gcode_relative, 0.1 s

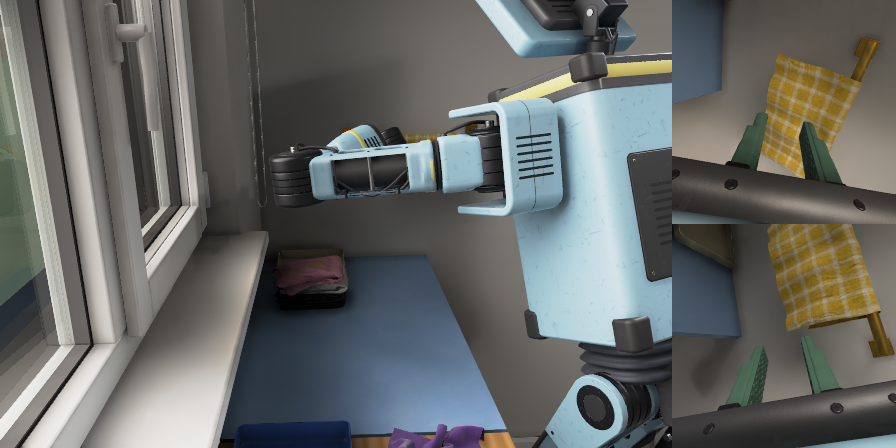R 464 -74 1046, 92 20 -34, 38 -18 91, 37. L 547 154 1083, 80 -44 -41, 37 -18 91, 35. Base. Camera -768 917 1416, 87 -40 -30, -43 -90 -3

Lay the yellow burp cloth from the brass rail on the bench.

T1 G91 G1 X7.3 Y2.2 Z8.1 A-0.6 B-1.8 C-0.4 S36.6
T2 G91 G1 X7.9 Y-1.7 Z4.7 A-0.6 B-1.8 C-0.8 S34.9
